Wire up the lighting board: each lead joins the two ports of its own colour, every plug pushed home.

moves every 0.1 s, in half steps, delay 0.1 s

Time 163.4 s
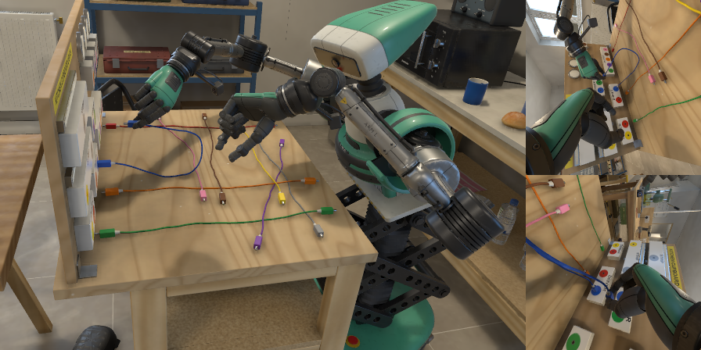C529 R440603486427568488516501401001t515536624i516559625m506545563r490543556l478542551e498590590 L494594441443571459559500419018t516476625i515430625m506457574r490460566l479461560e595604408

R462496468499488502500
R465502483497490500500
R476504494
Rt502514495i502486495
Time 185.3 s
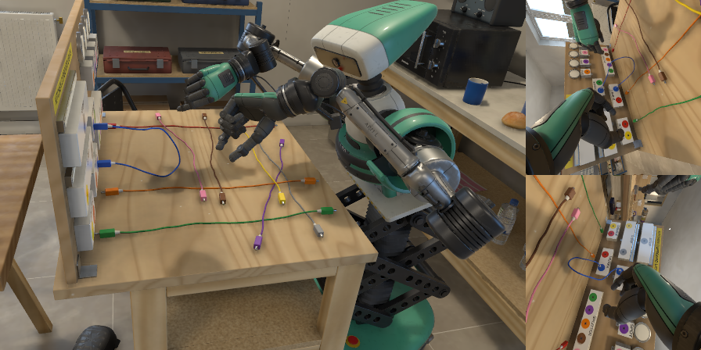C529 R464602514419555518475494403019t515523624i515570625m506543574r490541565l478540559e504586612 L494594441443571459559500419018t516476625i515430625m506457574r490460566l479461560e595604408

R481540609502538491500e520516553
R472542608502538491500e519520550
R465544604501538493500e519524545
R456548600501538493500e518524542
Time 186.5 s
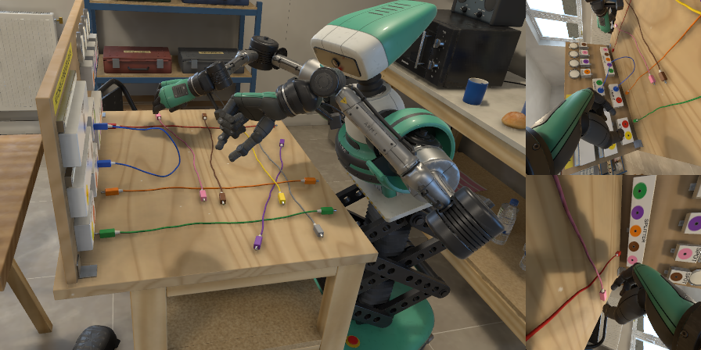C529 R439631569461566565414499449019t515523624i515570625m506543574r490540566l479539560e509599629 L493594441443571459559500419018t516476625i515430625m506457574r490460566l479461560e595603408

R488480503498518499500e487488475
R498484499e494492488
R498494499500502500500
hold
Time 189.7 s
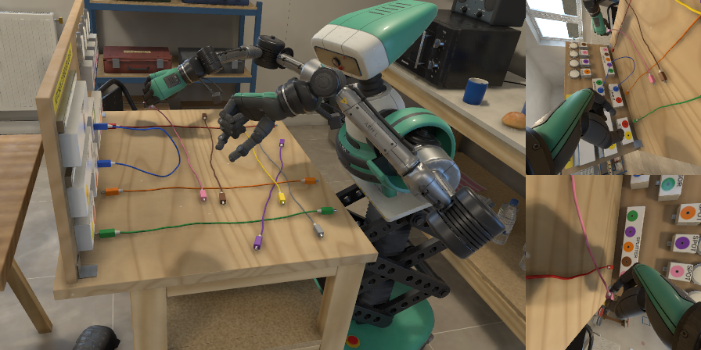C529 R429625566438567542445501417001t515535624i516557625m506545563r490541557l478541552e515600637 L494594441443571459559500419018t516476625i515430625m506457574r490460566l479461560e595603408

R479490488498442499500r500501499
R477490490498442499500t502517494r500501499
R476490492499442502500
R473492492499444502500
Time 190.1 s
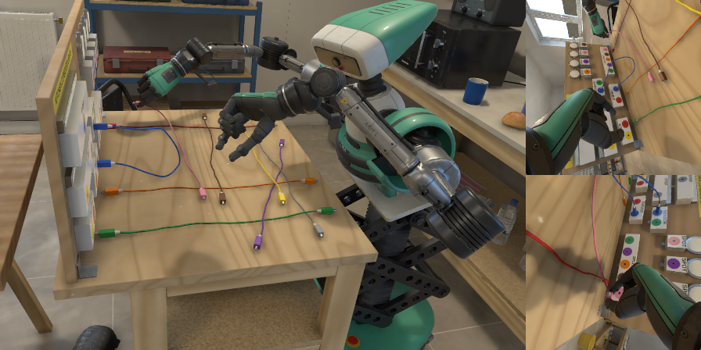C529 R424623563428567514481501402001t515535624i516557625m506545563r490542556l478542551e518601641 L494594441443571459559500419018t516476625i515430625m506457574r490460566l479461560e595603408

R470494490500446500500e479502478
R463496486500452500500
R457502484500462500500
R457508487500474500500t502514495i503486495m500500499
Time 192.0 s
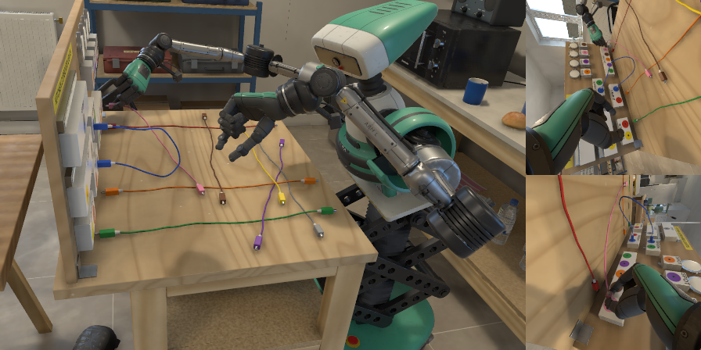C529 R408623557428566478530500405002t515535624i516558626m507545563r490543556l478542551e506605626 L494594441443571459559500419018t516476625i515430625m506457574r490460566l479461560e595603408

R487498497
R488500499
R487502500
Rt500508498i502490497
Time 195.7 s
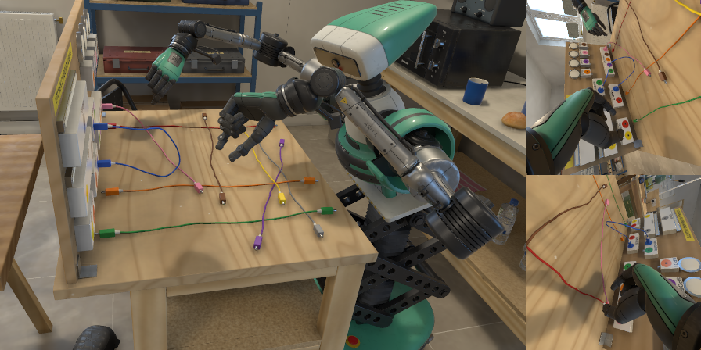C529 R439617557449586498502500400018t515524625i515570625m507543574r490541564l478539558e516597638 L494594441443571459559500419018t516476625i515430625m506457574r490460566l479461560e595604408

R576510425496536456500r500499501
R561514411493536457500
R552516404490538457500e468478447
R541520398487538457500e465478440
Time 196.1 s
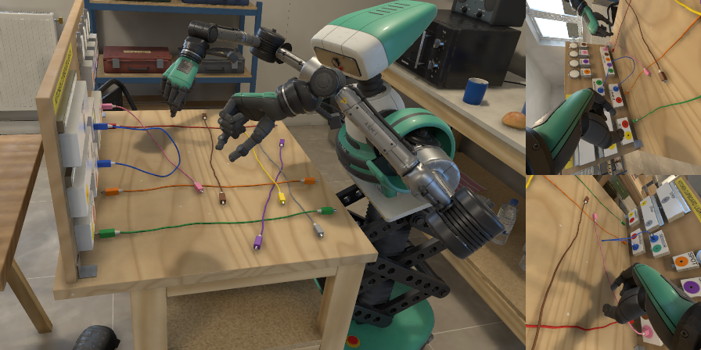C529 R454619542477597505477500403018t515524625i515570625m507543574r490540566l479539559e513593633 L494594441443571459559500419018t516476625i515430625m506457574r490460566l479461560e595603408

R534520397485536461500e467482439
R528522395482536461500e467490439
R526522394480536464500e471496440
R525524396477536464500e474502445
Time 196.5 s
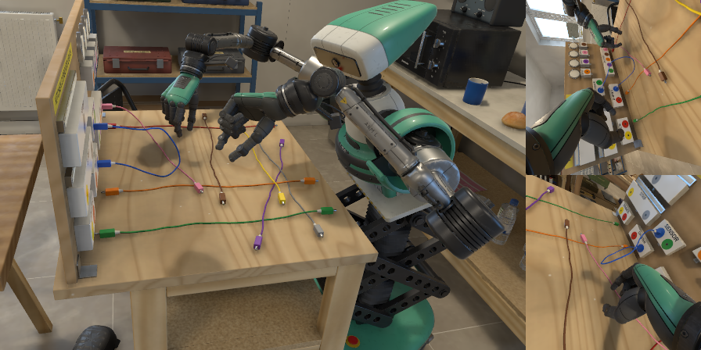C529 R462624521506600497453500412018t515524625i515570625m507543574r490540566l479539559e506589621 L494594441443571459559500419018t516476625i515430625m506457574r490460566l479461560e595603408

R527526397476536466500e480504451
R530528399473538466500
R533528402470538470500
R538530405469536471500
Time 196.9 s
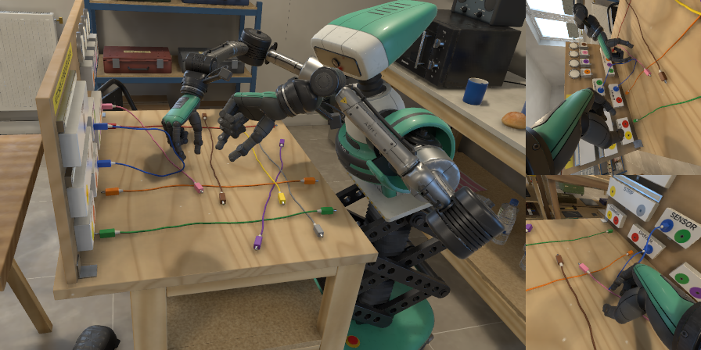C529 R468629499526594476433500426018t515524625i515570625m507543574r490540566l479539559e502590610 L494594441443571459559500419018t516476625i515430625m506457574r490460566l479461560e595603408

R540524412468534473500e492500468
R537508430470532477500e497492480
R530492452472530481500
R517478475478522486500
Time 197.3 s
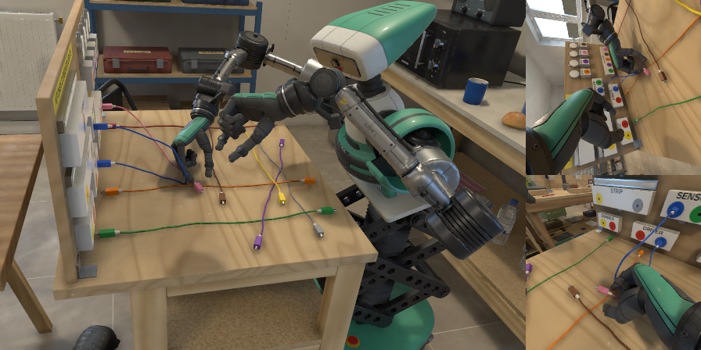C529 R476632481533579449416500445018t515524625i515570625m507543574r490540566l479539559e500590603 L493594441443571459559500419018t516476625i515430625m506457574r490460566l479461560e595603408

R509478492487514490500
R501486498494508495500
R500494500
hold
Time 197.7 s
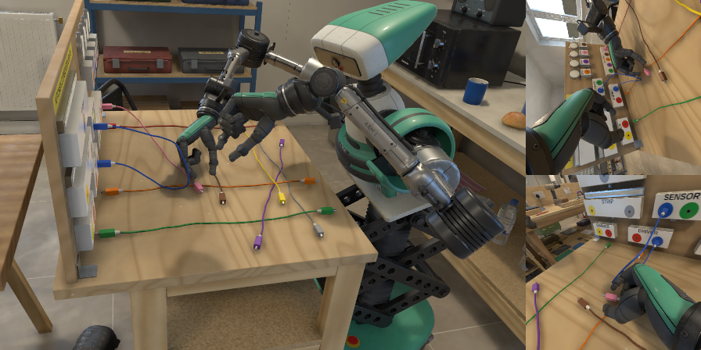C529 R478629480533574442413500451018t515524625i515570625m507543574r490540566l479539559e500589603 L494594441443571459559500419018t516476625i515430625m506457574r490460566l479461560e595603408

hold
hold
R488512493t500505500i500496500
R479526488
R482534491t500505500i500496500
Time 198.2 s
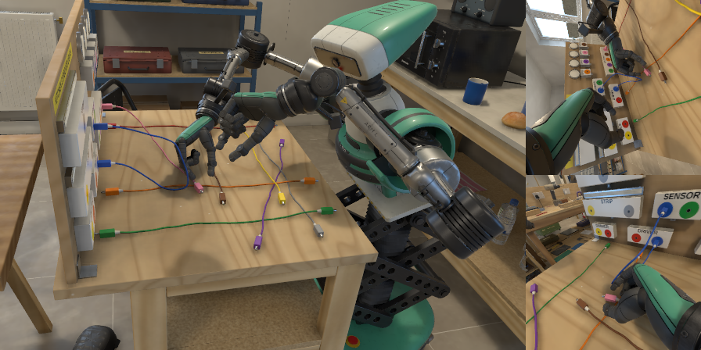C529 R475631479533574442413500451013t515527625i516567625m507543574r490540566l479539559e499591602 L494594441443571459559500419018t516476625i515430625m506457574r490460566l479461560e595603408

R492530497t500505500i500496500
R500518500t500504500i500496500
R502506501t500504500i500496500
R500500500t500505500i500495500
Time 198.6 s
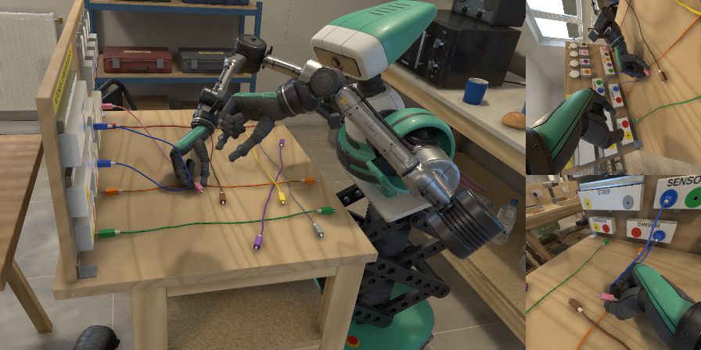C529 R474635478533574442413500451007t515532625i516564625m507543574r490540566l479539559e499593601 L494594441443571459559500419018t516476625i515430625m506457574r490460566l479461560e595603408

Rt500505500i500495500
R500500500t499505500i500495500
Rt500502499i500498499
Rt500509497i501491497m500500499r500500499l500500499
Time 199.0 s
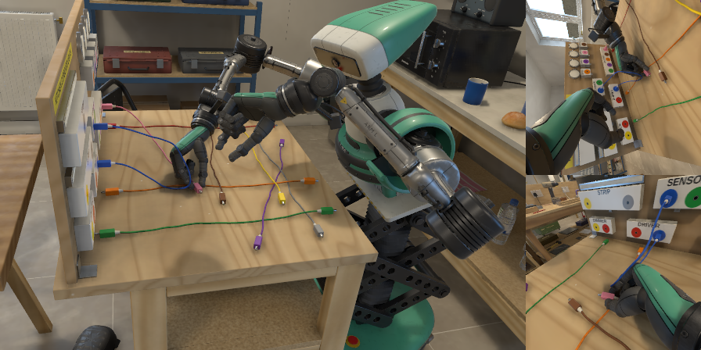C529 R474635478533574442413500451002t515535625i515560626m507543574r490540566l479539559e499593601 L494594441443571459559500419018t516476625i515430625m506457574r490460566l479461560e595603408

Rt502516494i503484494m500500497r500500497l500500497
Rt502520493i504480493l501500497
Ri503481493m500500497r500500497
Rm500500497r500500497l501501497
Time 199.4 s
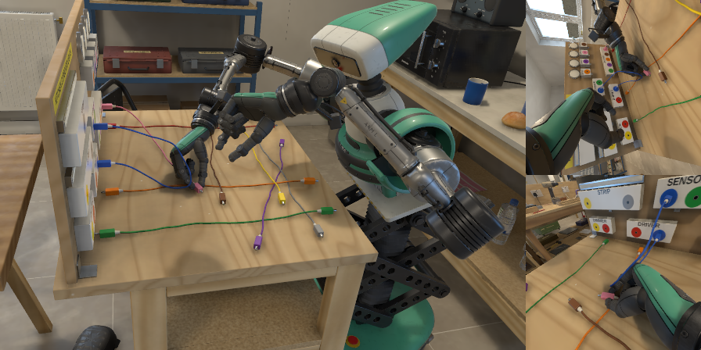C529 R474635478533574442413500451000t515536624i518559626m507544571r490540563l479539557e499593601 L494594441443571459559500419018t516476625i515430625m506457574r490460566l479461560e595603408

Rm500500497
Rm500500497r500500497
Rm500500497r500501497l500500498
hold
R500492500m500500497r500501498l500501498
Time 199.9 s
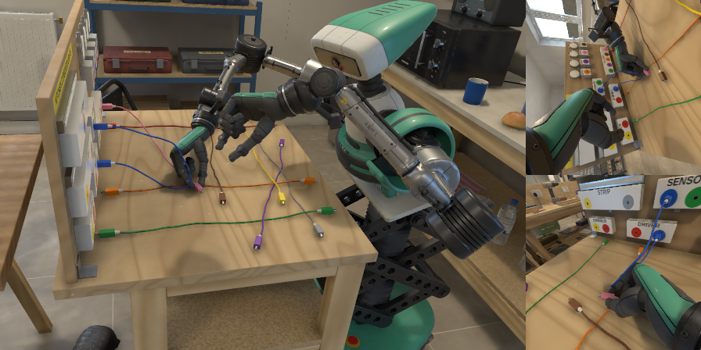C529 R474635478533574442413500451000t515536624i516558625m507544567r490540559l479540553e499593601 L494594441443571459559500419018t516476625i515430625m506457574r490460566l479461560e595603408

R502482501500506500500e506478499
R505462506501514498500m500500497r500501498
R511440519502524497500
R517426536502532494500m500501498r499501499l500501499
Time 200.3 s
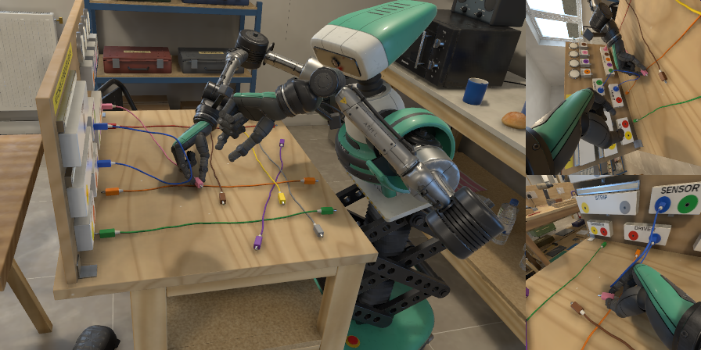C529 R475630479530574440410501457000t515536624i516558625m507544564r490541557l479541552e500589601 L493594441443571459559500419018t516476625i515430625m506457574r490460566l479461560e595603408

R524422557503538492500
R532422573503542492500e540446553
R532420583503544492500r500502499e546448555
R527422586502546491500e548454555
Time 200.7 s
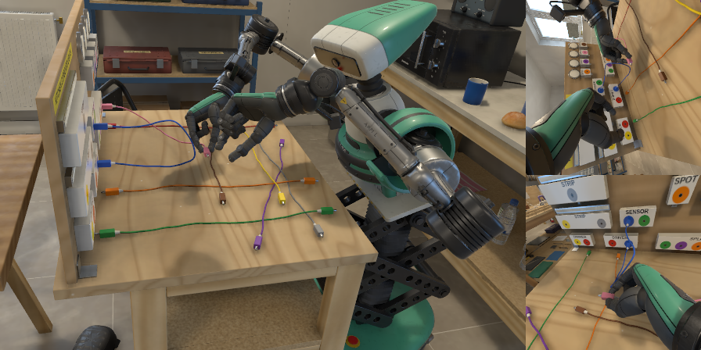C529 R480613493514574434401506486000t515536624i516558625m507545562r490542556l478542551e508577613 L494594441443571459559500419018t516476625i515430625m506457574r490460566l479461560e595603408

R517424589503546490500e544468551
R506426590502546491500e532488547
R493428591500544490500e519506540
R477434591500544490500e514510534
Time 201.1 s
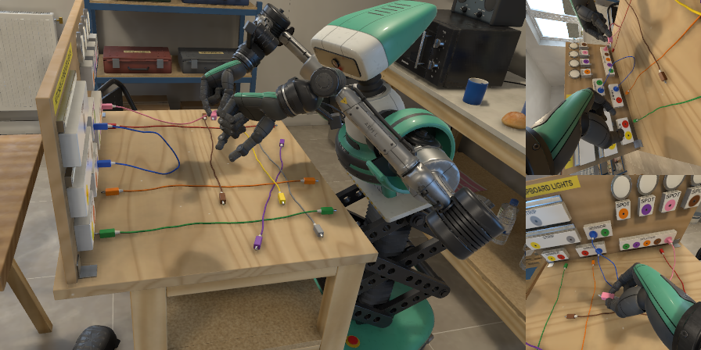C529 R481598511497573432402512518000t515536624i516558625m507545562r490543556l478542551e515574623 L494594441442571459559500419018t516476625i515430625m506457574r490460566l479461560e595603408

R461442589500546490500e513506525
R447448585499546492500e505510516
R433456580497546490500
R421466573496546492500
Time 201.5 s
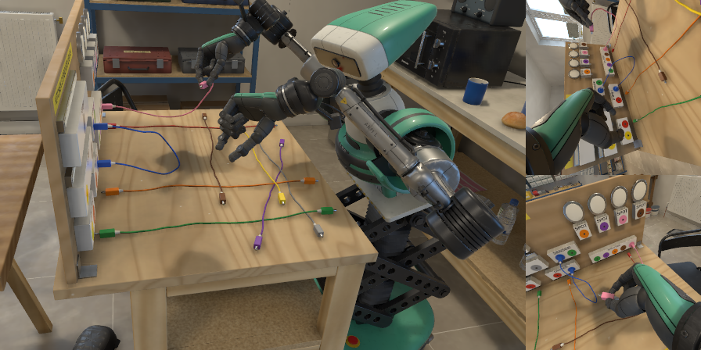C529 R472588526482573434412518544000t515536624i516558625m507545562r490543556l478542551e516575626 L494594441443571459559500419018t516476625i515430625m506457574r490460566l479461560e595604408

R410476567496546492500
R404482559495546494500
R398488553495546494500
R396494546494546495500e484490465
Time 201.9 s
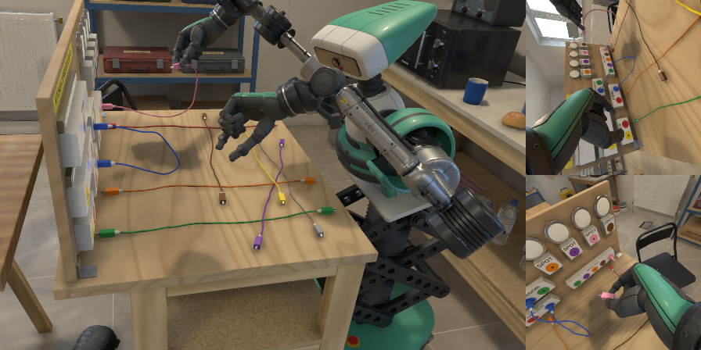C529 R454583539466572439431525568000t515536624i516558625m507545562r490543556l478542551e515575625 L494594441443571459559500419018t516476625i515430625m506457574r490460566l479461560e595603408

R394500539494546495500e481488455
R395502535494546498500e478490447
R394506529494544498500e473496436
R401508520494538498500e473498431
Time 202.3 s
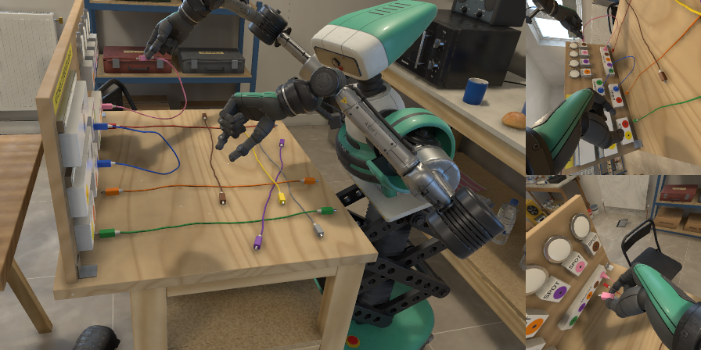C529 R432583547451571449456530584000t515536624i516558625m507545562r490543556l478542551e512573617 L494594441443571459559500419018t516476625i515430625m506457574r490460566l479461560e595603408

R413512508496532499500e475502428
R433508499496522502500
R455510493499514502500
R475504493499506502500
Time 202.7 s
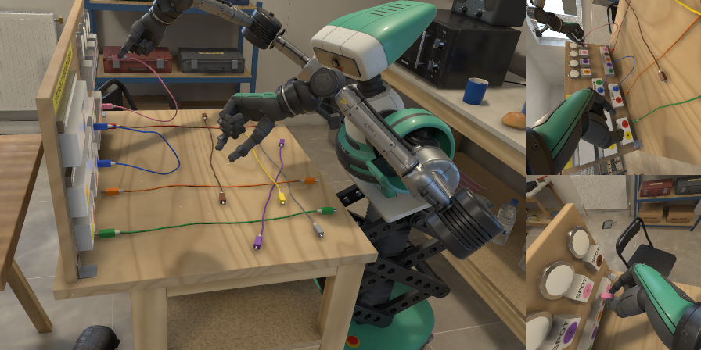C529 R415585549443570457474534591000t515536624i516558625m507545562r490543556l478542551e506574601 L493594441443571459559500419018t516476625i515430625m506457574r490460566l479461560e595604408

R491502495
R498500499
hold
hold
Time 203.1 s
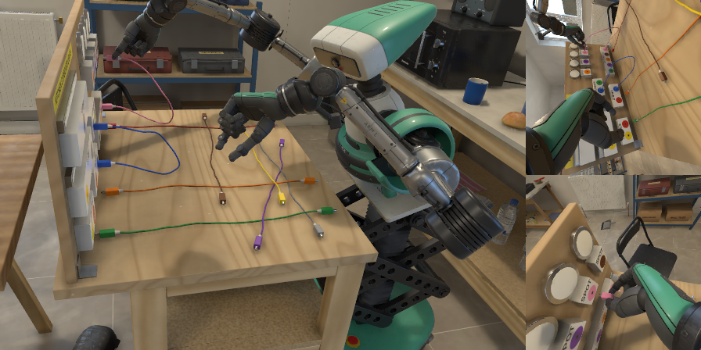C529 R413586548442570458475534591000t515536624i516558625m507545562r490543556l478542551e506574599 L494594441443571459559500419018t516476625i515430625m506457574r490460566l479461560e595604408

hold
hold
R494498498500508497500
R488496496501514496500
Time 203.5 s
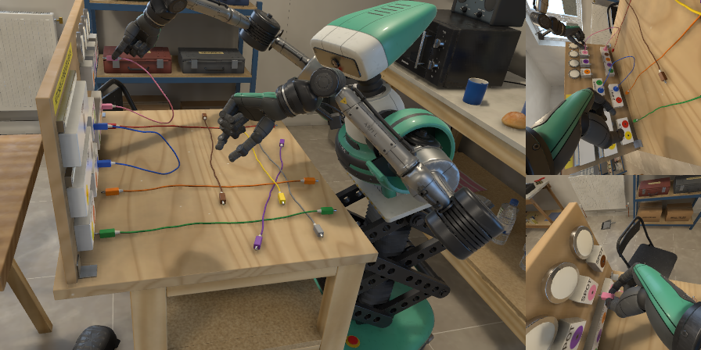C529 R413586548442570459477534591000t515536624i516558625m507545562r490543556l478542551e505574598 L494594441443571459559500419018t516476625i515430625m506457574r490460566l479461560e595604408

R485498493501512496500
R486498495501506498500
R487498497
R488498499
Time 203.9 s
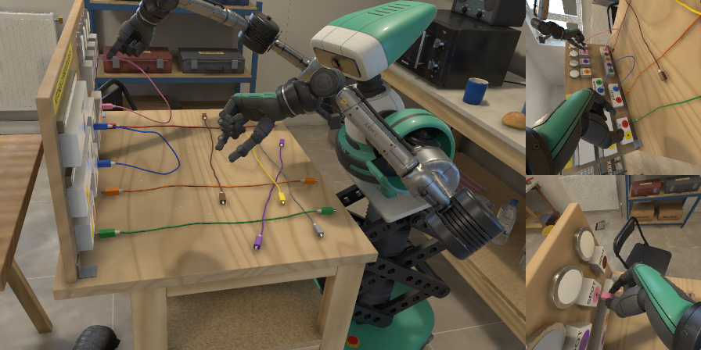C529 R410586547441572462482534592000t515536624i516558625m507545562r490543556l478542551e505574592 L494594441443571459559500419018t516476625i515430625m506457574r490460566l479461560e595604408

R489500494
R489502491
R491502493
hold
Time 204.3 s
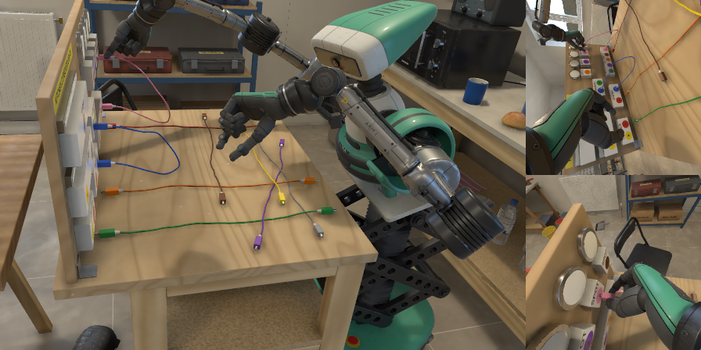C529 R409585547441572463483534592000t513537624i516559625m507545562r490543556l478542551e504575588 L494594441442571459559500419018t516476625i515430625m506457574r490460566l479461560e595604408

hold
hold
R493504492t506527488i506473487m500500501r500500501
Rt507535483i507466482
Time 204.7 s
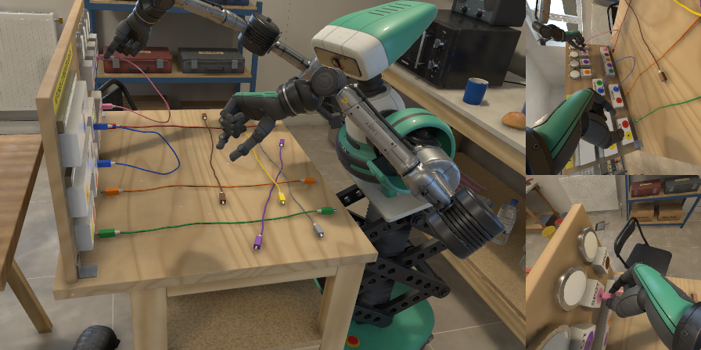C529 R409585547441572463483534593000t513537624i516559625m507545562r490543556l478542551e504575588 L494594441442571459559500419018t516476625i515430625m506457574r490460566l479461560e595604408

R490506490t507535482i507465481
R487506487r500500499
R485506483m500500499
R483506482
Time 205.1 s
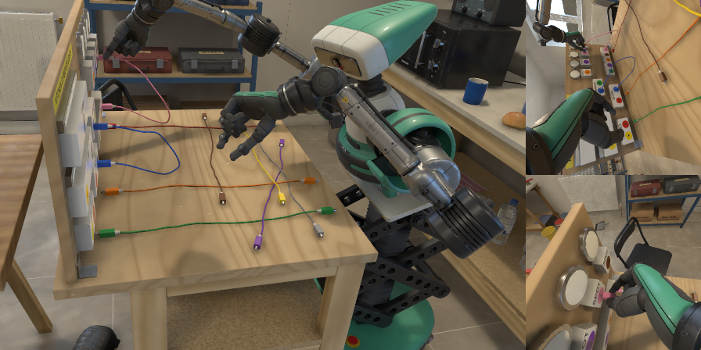C529 R408585546441572463483534593000t512539623i516560626m507545563r490543556l478542551e504575585 L494594442442570459559500419018t516476625i515430625m506457574r490460566l479461560e595604408

R482508481
R480508480t509532484
Rt509532483
hold
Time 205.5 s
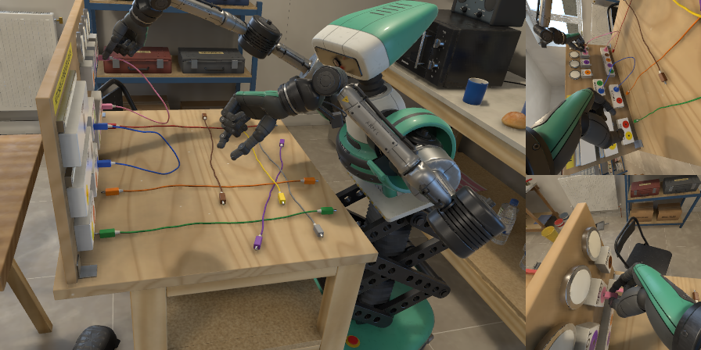C529 R407585546441572463484534593000t510541622i515561626m507545562r490543556l478542551e504576582 L494594442442570459559500419018t516476625i515430625m506457574r490460566l479461560e595604408

hold
hold
hold
hold
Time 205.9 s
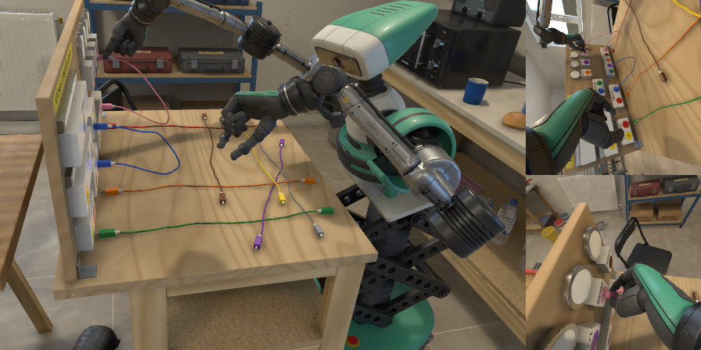C529 R407585545441572464484534593000t509542622i516562626m507545562r490543556l478542551e504576582 L494594442442570459559500419018t516476625i515430625m506457574r490460566l479461560e595604408

hold
R483508482
R482508478
R484508478
hold
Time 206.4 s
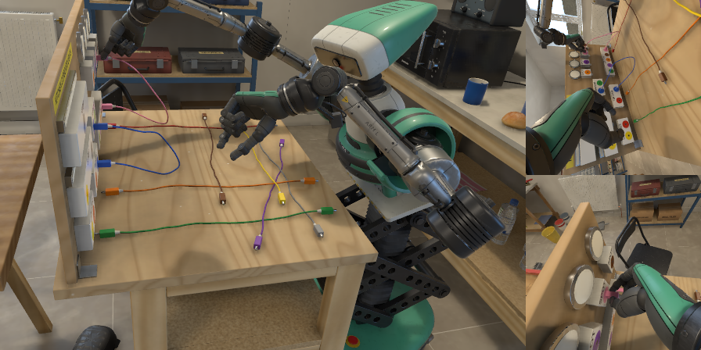C529 R406585545441572464484534593000t509543621i515563626m507545562r490543556l478542551e504576579 L494594442442570459559500419018t516476625i515430625m506457574r490460566l479461560e595604408

hold
Rt510528485i508460479
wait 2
R489508484t510527487i508462481
R496504492t505514495i503480494
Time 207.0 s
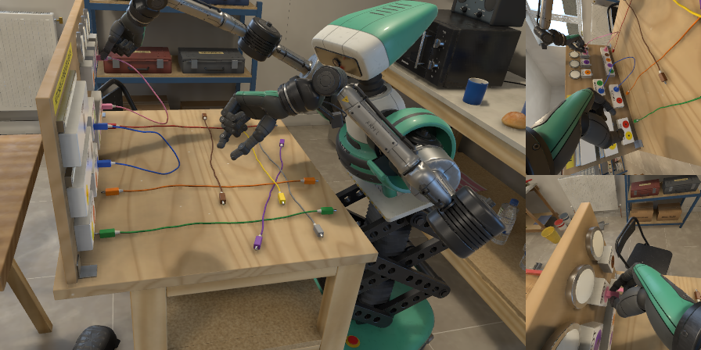C529 R406585545441572464484534593000t508543621i515564626m507545562r490543556l478542551e504576578 L494594442442570459559500419018t516476625i515430625m506457574r490460566l479461560e595604408

R501502498t500499500i500500501
R503500500i500501500
Rt500499499i500501499
R509494502t500498500i500501499
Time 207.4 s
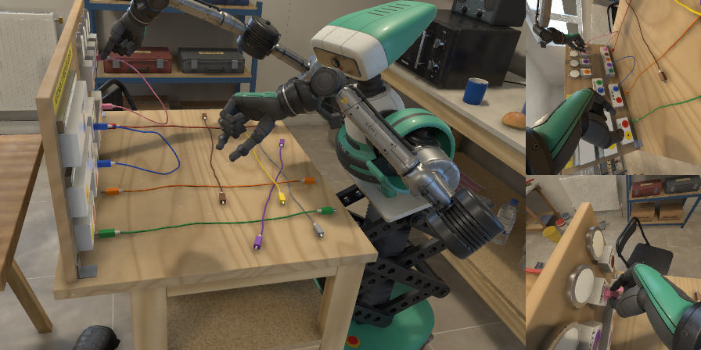C529 R406585544441572463483534593000t508542622i515567627m507545562r490543556l478542551e504575582 L494594441443571459559500419018t516476625i515430625m506457574r490460566l479461560e595604408

R519486507500498500500t500496500i500501499
R538474517501496498500t503487502i500505499m500499505r500499502l500499501
R550474524501494496500t504485502i500506498m500498507r500498506l501498505e512476560
R555486527504486488500t505487502i500504499m499499509r500498504l500499504e514480564
